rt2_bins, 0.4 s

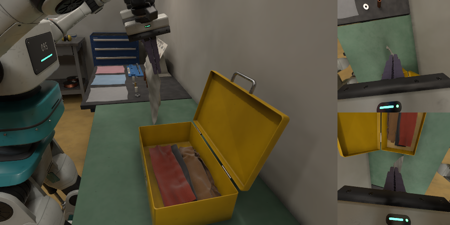R 495 -18 328, 22 16 -96, -97 0 -23, 2. L 489 202 362, 29 9 -95, 96 -5 29, 3. Base. Camera 398 -687 511, 19 87 -46, 98 -20 3

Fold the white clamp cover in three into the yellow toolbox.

0 126 119 156 103 121 127 255 124 122 127 110 133 138 253 128 128 128
